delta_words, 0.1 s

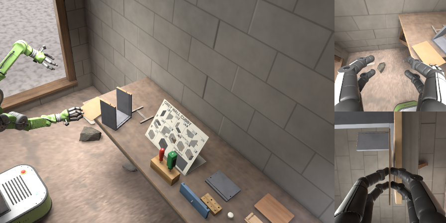R -497 1524 1594, 90 0 43, 0 100 0, 0, tips 18 -6 146, 18 6 145, -18 5 145, -18 -7 145. L -723 1266 1817, 61 70 36, 52 -1 -86, 71, tips 18 44 146, 18 -43 147, -18 -44 147, -18 44 146. Base. Camera 2340, 6 67 74, 100 -8 0

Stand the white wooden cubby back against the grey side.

R up 32 near 1 tipaway 0t501535474i500457462m500455461r500544463 L up 1 near 1 tipaway 0t500500500i500500500m500500500r500500500 B500500500
